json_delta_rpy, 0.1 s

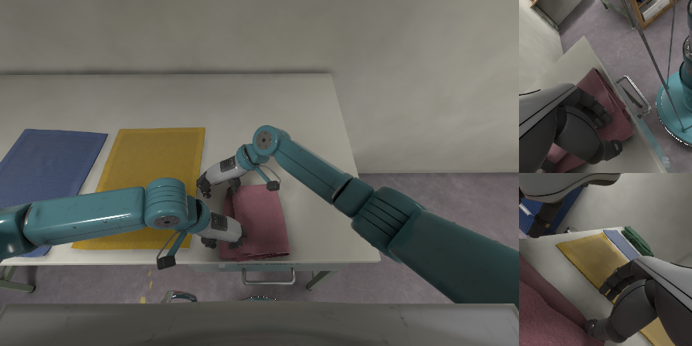R 427 110 842, -3 20 -98, -14 97 20, 43, tips 15 18 124, 22 76 125, 4 77 125. L 285 92 844, -3 20 -98, -13 97 20, 30, tips 15 -28 124, 21 -72 125, 4 -73 125. Base. Head 0 57. Camera 114 0 1425, 54 0 -84, 0 -100 0

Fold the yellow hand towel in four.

{"right": {"position": {"x": -0.9, "y": 5.8, "z": 0.2}, "grip": 0.46}, "left": {"position": {"x": -0.9, "y": 6.0, "z": 0.0}, "grip": 0.45, "thumb": {"thumb_x": 0.0, "thumb_y": 1.0, "thumb_z": 0.0}, "index": {"index_x": 0.0, "index_y": -1.0, "index_z": 0.0}, "middle": {"middle_x": 0.0, "middle_y": -1.0, "middle_z": 0.0}}}
